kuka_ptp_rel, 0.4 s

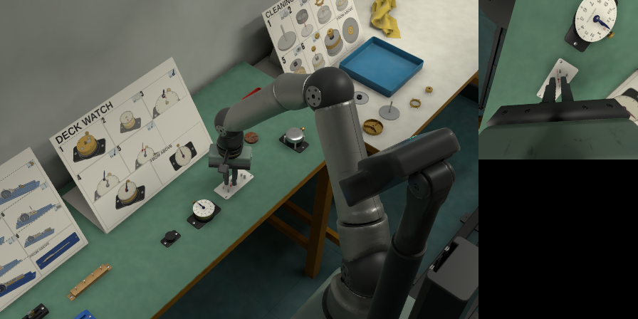R joints 31 37 25 107 -22 41 -120, 530 -95 900, 0 0 -100, 80 60 0, 10. Torso joints 538. Camera -234 702 2218, 45 -49 -74, -74 -67 0

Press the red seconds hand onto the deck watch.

PTP_REL {A1 -0.74, A2 1.70, A3 -0.91, A4 0.17, A5 -1.03, A6 -1.84, A7 0.85}
